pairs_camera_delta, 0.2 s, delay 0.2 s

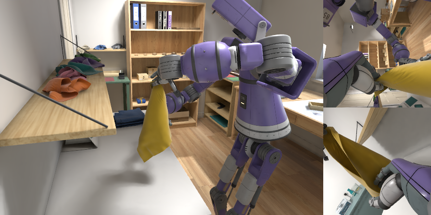R 16 78 1025, 59 36 -72, -80 18 -56, 32, tips 15 23 124, 21 70 126, 4 70 126, -13 71 122. L -22 -99 916, -61 29 73, -59 45 -67, 0, tips 16 -38 125, 21 -52 126, 5 -43 123, -13 -47 121. Base. Camera 1460, 2 -94 -33

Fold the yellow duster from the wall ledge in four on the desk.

R: position x=+3 y=+0 z=-1 grip=-2 thumb thumb_x=+0 thumb_y=+2 thumb_z=+0 index index_x=+0 index_y=-2 index_z=+0 middle middle_x=+0 middle_y=-2 middle_z=+0 ring ring_x=+0 ring_y=-2 ring_z=+0 | L: position x=+0 y=+0 z=+0 thumb thumb_x=+4 thumb_y=-37 thumb_z=-19 index index_x=-3 index_y=+23 index_z=-11 middle middle_x=+0 middle_y=+7 middle_z=-4 ring ring_x=+0 ring_y=-1 ring_z=+0
